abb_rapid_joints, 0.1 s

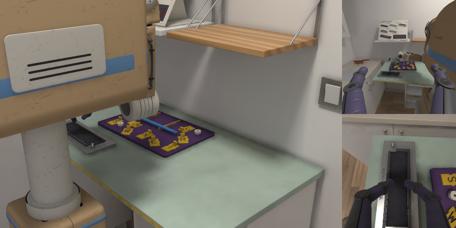R joints -3 1 7 104 -11 -68 96, 431 -306 77, 55 -1 -83, -1 -100 0, 20, tips 0 -19 145, 0 18 146. L joints -13 52 39 131 -66 50 152, 249 232 444, 12 -99 -7, -99 -12 2, 126, tips 0 75 146, 0 -74 147. Torso joints 724. Base. Camera -782 311 614, 70 -61 -37, -66 -75 -1
T_ROB_R: MoveAbsJ [-3.1,0.8,6.7,104.5,-11.1,-67.7,96.0], vmax, fine, tool0;
T_ROB_R: g_MoveTo 20.4;
T_ROB_R: Set_thumb [0.0,-18.6,145.4];
T_ROB_R: Set_index [0.0,18.5,145.7];
T_ROB_L: MoveAbsJ [-12.8,51.9,38.9,130.7,-65.6,50.1,152.1], vmax, fine, tool0;
T_ROB_L: g_MoveTo 126.1;
T_ROB_L: Set_thumb [0.0,74.6,146.0];
T_ROB_L: Set_index [0.0,-74.1,146.5];
Set_torso [724.0];
Set_base [0.0,0.0,0.0];

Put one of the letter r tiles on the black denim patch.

T_ROB_R: MoveAbsJ [-2.9,1.0,6.4,104.2,-10.8,-67.8,96.1], vmax, fine, tool0;
T_ROB_R: g_MoveTo 18.5;
T_ROB_R: Set_thumb [0.0,-17.6,146.1];
T_ROB_R: Set_index [0.0,17.7,145.5];
T_ROB_L: MoveAbsJ [-12.6,52.1,38.5,130.3,-65.6,50.1,151.9], vmax, fine, tool0;
Set_base [5.9,5.0,-1.3];
